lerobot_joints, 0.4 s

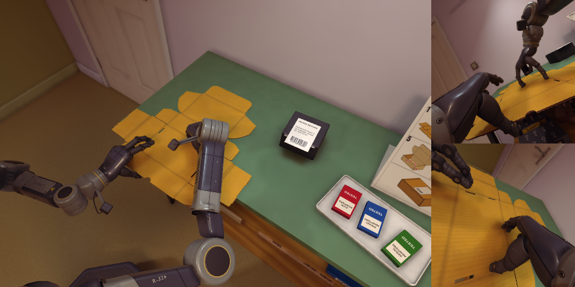R joints 22 72 -63 60 80 -71 -28, 618 -62 836, -3 3 -100, 53 85 1, 86, tips 15 -4 124, 24 97 125, 6 96 124, -10 40 66, -21 39 60. L joints 47 39 -111 119 -47 -72 85, 481 39 858, 76 -14 -64, -65 -4 -76, 96, tips 15 17 121, 23 -106 124, 6 -107 125, -10 -40 66, -21 -39 60. Torso joints 441. Base. Camera 224 -458 1598, 47 37 -80, 59 -81 -3
{"right_j1.pos": 22.2, "right_j2.pos": 72.4, "right_j3.pos": -62.7, "right_j4.pos": 60.2, "right_j5.pos": 79.8, "right_j6.pos": -70.6, "right_j7.pos": -27.8, "right_grip.pos": 89, "right_thumb_x.pos": 14.6, "right_thumb_y.pos": -4.3, "right_thumb_z.pos": 123.8, "right_index_x.pos": 23.5, "right_index_y.pos": 96.9, "right_index_z.pos": 125.3, "right_middle_x.pos": 5.9, "right_middle_y.pos": 95.7, "right_middle_z.pos": 123.8, "right_ring_x.pos": -9.8, "right_ring_y.pos": 40.2, "right_ring_z.pos": 66.0, "right_little_x.pos": -21.3, "right_little_y.pos": 39.3, "right_little_z.pos": 59.8, "left_j1.pos": 47.3, "left_j2.pos": 38.6, "left_j3.pos": -111.0, "left_j4.pos": 118.9, "left_j5.pos": -47.2, "left_j6.pos": -72.3, "left_j7.pos": 85.0, "left_grip.pos": 100, "left_thumb_x.pos": 14.5, "left_thumb_y.pos": 17.3, "left_thumb_z.pos": 121.1, "left_index_x.pos": 23.5, "left_index_y.pos": -106.1, "left_index_z.pos": 124.1, "left_middle_x.pos": 6.0, "left_middle_y.pos": -107.0, "left_middle_z.pos": 124.8, "left_ring_x.pos": -10.1, "left_ring_y.pos": -39.9, "left_ring_z.pos": 66.0, "left_little_x.pos": -21.3, "left_little_y.pos": -39.0, "left_little_z.pos": 59.8, "t1.pos": 440.6, "forward.pos": 0.0, "left.pos": 0.0, "turn_left.pos": 0.0}

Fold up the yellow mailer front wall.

{"right_j1.pos": 22.1, "right_j2.pos": 71.3, "right_j3.pos": -63.1, "right_j4.pos": 59.2, "right_j5.pos": 79.7, "right_j6.pos": -70.3, "right_j7.pos": -28.7, "right_grip.pos": 90, "right_thumb_x.pos": 15.4, "right_thumb_y.pos": -3.5, "right_thumb_z.pos": 124.1, "right_index_x.pos": 23.5, "right_index_y.pos": 96.9, "right_index_z.pos": 125.3, "right_middle_x.pos": 7.0, "right_middle_y.pos": 99.2, "right_middle_z.pos": 126.3, "right_ring_x.pos": -9.9, "right_ring_y.pos": 40.2, "right_ring_z.pos": 66.7, "right_little_x.pos": -20.6, "right_little_y.pos": 39.3, "right_little_z.pos": 59.4, "left_j1.pos": 38.3, "left_j2.pos": 41.4, "left_j3.pos": -93.0, "left_j4.pos": 122.6, "left_j5.pos": -31.2, "left_j6.pos": -75.7, "left_j7.pos": 74.1, "left_grip.pos": 95, "left_thumb_x.pos": 15.5, "left_thumb_y.pos": 9.2, "left_thumb_z.pos": 123.7, "left_index_x.pos": 23.4, "left_index_y.pos": -105.9, "left_index_z.pos": 124.1, "left_middle_x.pos": 6.0, "left_middle_y.pos": -106.8, "left_middle_z.pos": 124.8, "left_ring_x.pos": -9.4, "left_ring_y.pos": -39.7, "left_ring_z.pos": 66.4, "left_little_x.pos": -20.9, "left_little_y.pos": -39.0, "left_little_z.pos": 59.6, "t1.pos": 438.7, "forward.pos": 0.1, "left.pos": -0.1, "turn_left.pos": 0.0}
